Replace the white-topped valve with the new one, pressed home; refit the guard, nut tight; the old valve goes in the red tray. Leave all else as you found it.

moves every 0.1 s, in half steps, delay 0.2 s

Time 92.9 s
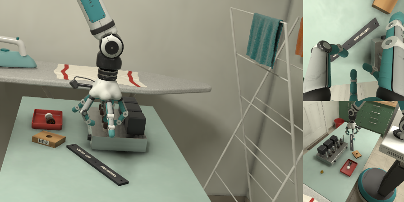C517 R475622566500600501579500561050t500466634i611464631m519527634r481527634l387464629e414478555

R498554495
R497538497
R499518498
R499506498
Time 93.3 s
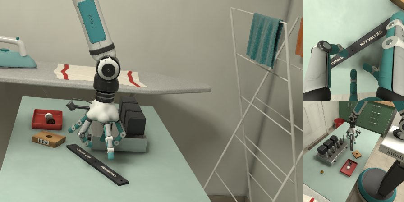C517 R476638561500600501576500565050t500466634i611464631m519527634r481527634l387464629e424487555

hold
hold
R497512499
R497528497
R497544497
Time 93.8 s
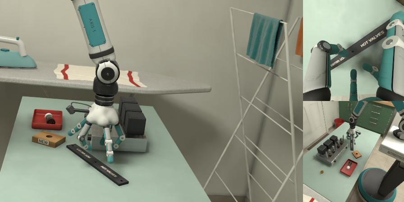C517 R476640561500600500576500565050t500466634i612464630m519527634r481527634l387464629e426489555

R497550497
R497542499
R499528498499498498500
R497516499
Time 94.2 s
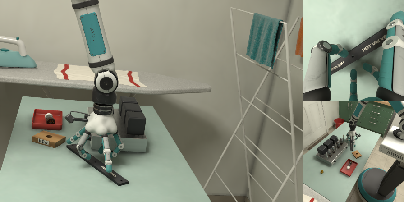C517 R475649561500600500576500565050t500466634i612464630m519527634r481527634l387464629e430495555

R497510499500500500500
R499504498
hold
Rr499500500
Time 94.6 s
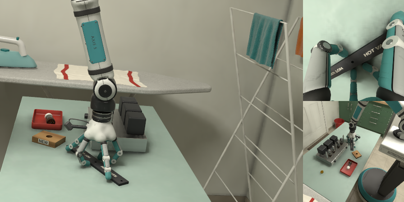C517 R475654561500600500576500565050t500466634i612464630m519527634r481527634l387464629e433499556

hold
Rt500502499i501499499m499499499r500499499
Rt500505499m497496499r503496499
hold
Ri501500499
Rm497496500r503496500
Rm497495500r503496500
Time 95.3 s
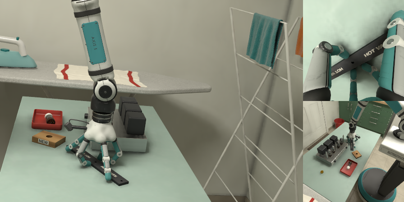C517 R475654561500600500576500565043t500471633i612463630m517524633r483524633l387464629e433499556

Rt500496500r503495499
Rt500503499m499499499r501499499l501500501
Rt500508496i499500500m498498497r501498497l504501504
Rt500512495i496501503m497496496r502496497l506501505
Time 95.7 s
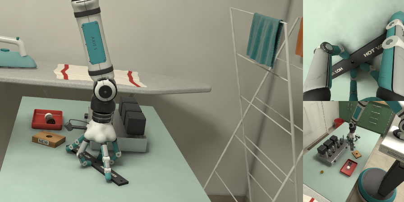C517 R475654561500600500576500565037t500470633i611464631m515520633r485520633l387464629e433499556

Rt500510495i494502505m497494496r503494496l506502505
Ri495502504m497492496l506502505
Ri495502504l506502505
R499500498r503493496l506502505
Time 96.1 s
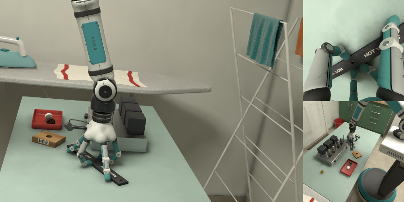C517 R475654561500600500576500565036t500473632i606465635m513521633r486521633l392465634e433499556

Ri496501503m498492495l506502505
R499500498
R499494498
R499486498
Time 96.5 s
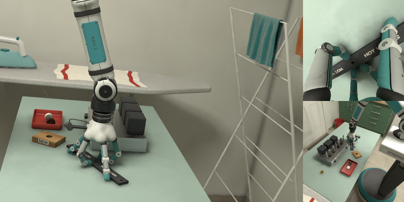C517 R475654561500600500576500565036t500473632i604466637m514521633r486521633l395466636e433499556

R497476499
R497462499
R497444499500502500500
R499426498500504500500
